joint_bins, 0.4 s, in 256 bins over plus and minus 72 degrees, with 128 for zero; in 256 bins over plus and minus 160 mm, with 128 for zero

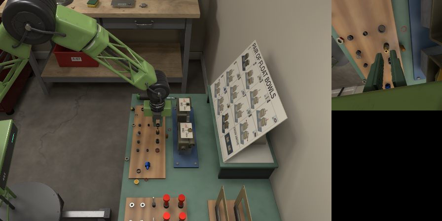R joints 0 38 101 0 41 101, 856 2 946, 0 0 -100, 98 -19 0, 16. Torso joints 610. Base. Camera 740 -722 1866, 14 65 -75, 98 -20 1

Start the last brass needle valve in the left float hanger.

128 128 128 128 127 124 39 128 128 128 128
